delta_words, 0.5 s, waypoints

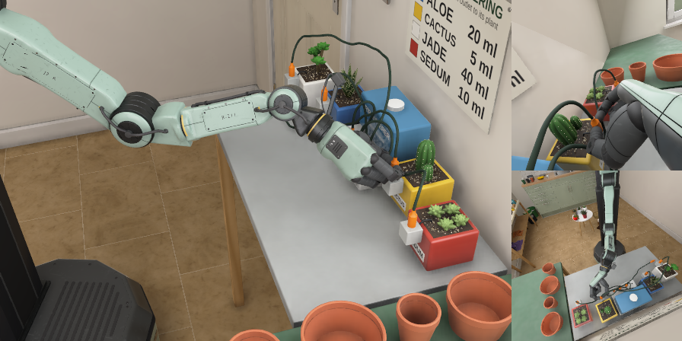R 248 802 1026, 80 58 15, 18 0 -98, 2, tips 22 41 129, 25 70 131, 8 54 76, -14 51 68. Camera 907, -3 61 79, 100 5 0

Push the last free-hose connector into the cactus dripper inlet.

R left 1 down 10 tipaway 0 close 2t502516492i502484491m500500500r500500500
